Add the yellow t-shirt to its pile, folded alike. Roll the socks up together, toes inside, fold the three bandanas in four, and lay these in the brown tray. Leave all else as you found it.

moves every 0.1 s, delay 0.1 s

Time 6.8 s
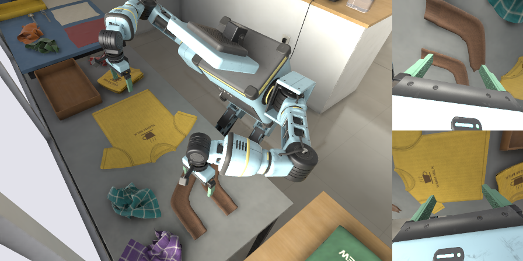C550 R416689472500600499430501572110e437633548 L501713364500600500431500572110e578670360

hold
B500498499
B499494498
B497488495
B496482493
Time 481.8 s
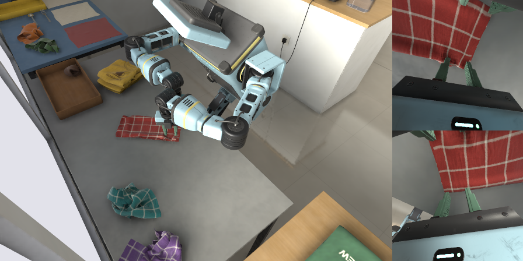C550 R472735467500600500400500505036e423676526 L469734441501600500600499495036e533681398

R500505499 L500505500
R500506499 L500506500
R501507499 L500506500
R501507500 L500507500
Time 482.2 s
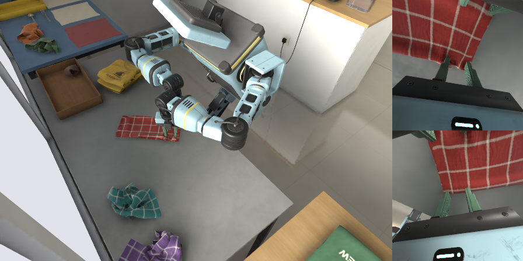C550 R472737467500600500400500505036e423677526 L469736441501600500600499495036e533682398

R500507500 L501507500
R500506499 L501506500
R500505499 L500505500
L500504500
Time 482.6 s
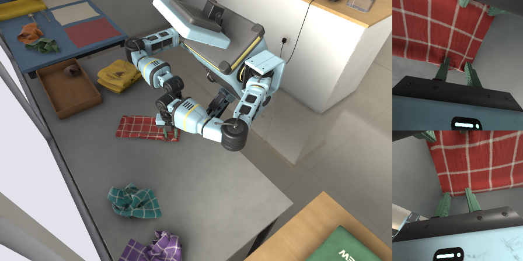C550 R472740466500600500400500505036e423679525 L469738441501600501600499495036e534684398

R500502500
hold
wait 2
R500501500 L500501499
R500502500 L500503499
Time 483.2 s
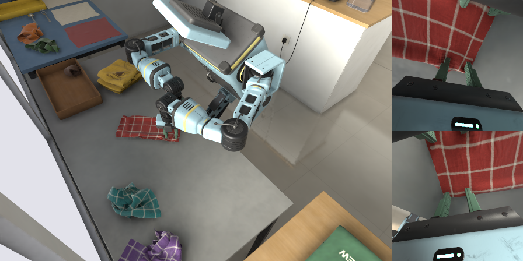C550 R472741466500600500400500505036e423679525 L469739441501600501600499495036e534684398

R500503500 L500504500
R500504500 L500504500
L500504500
hold
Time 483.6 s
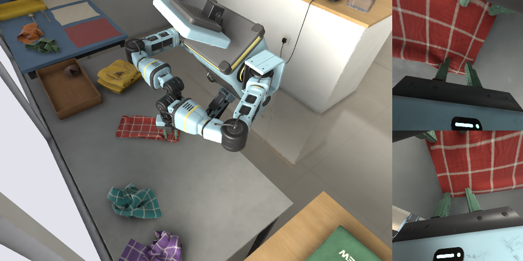C550 R472741466500600500400500505036e423680525 L469740440500600500600500495036e534685398

L500504500500500500500
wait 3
R500504500500500500500
hold
hold
R500503500501500500500
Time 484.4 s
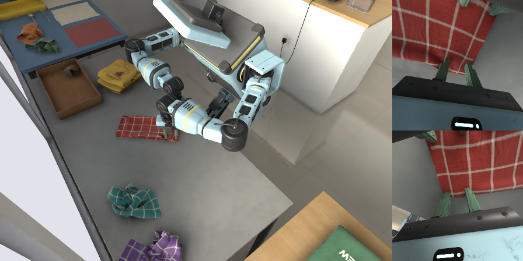C550 R472741466501600499400501505036e423680526 L469740440500600500600500495036e534685398

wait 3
R500504500
R500504500500500500500
R500504500500500499500
hold
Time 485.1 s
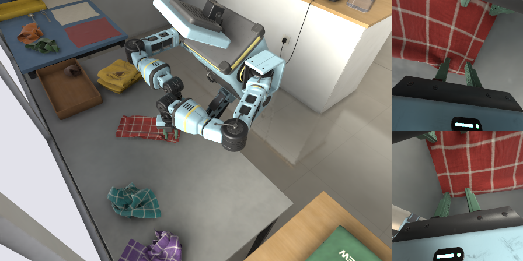C550 R472741466501600499400501505036e423680526 L469740440500600500600500495036e534685398

hold
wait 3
R500504500501500500494 L500504500500501500494
hold
hold
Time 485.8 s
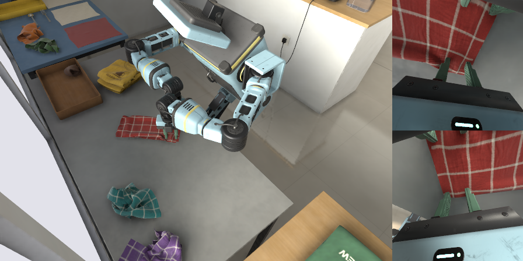C550 R473741466502600499400502505030e423680526 L469740440500600500600500495030e534685398

hold
R500504500500500501494 L500504500501500500493
hold
R499505501501500500500
